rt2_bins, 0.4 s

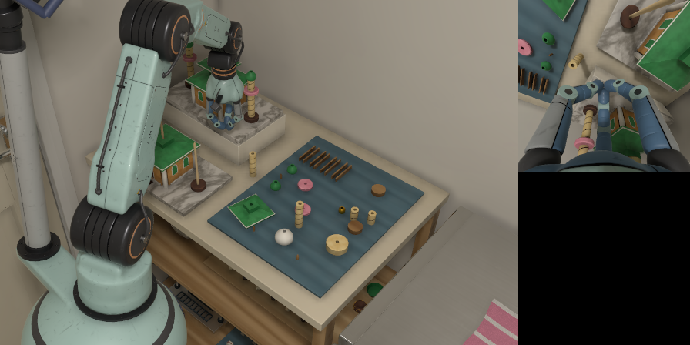R 440 197 156, 0 0 -100, -8 100 0, 2, tips 0 -9 147, 8 4 146, -7 4 147. Base. Camera -419 -787 1180, 52 53 -67, 71 -70 0

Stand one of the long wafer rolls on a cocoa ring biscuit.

0 149 90 98 128 129 108 188 128 120 128 136 132 128 120 132 128 128 128 128
